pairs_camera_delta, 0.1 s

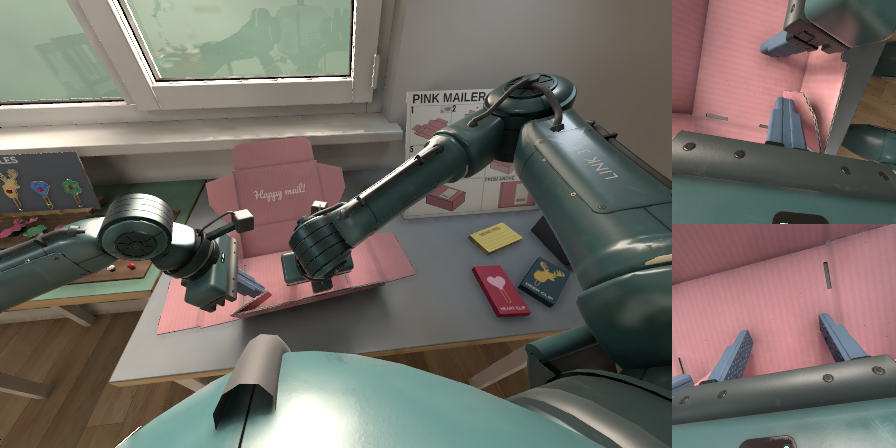R -42 101 485, -11 35 93, 97 -18 18, 80. L -144 120 425, 40 56 72, 26 69 -68, 0. Base. Head -15 45. Camera 430, 0 -71 -70

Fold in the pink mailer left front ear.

R: position x=+1 y=+10 z=+10 rotation rx=-1.1 ry=+0.7 rz=+0.0 grip=+1 | L: position x=-14 y=+0 z=-2 rotation rx=+0.2 ry=+0.6 rz=-0.6 | base forward=+0 left=+0 turn_left=+0.0
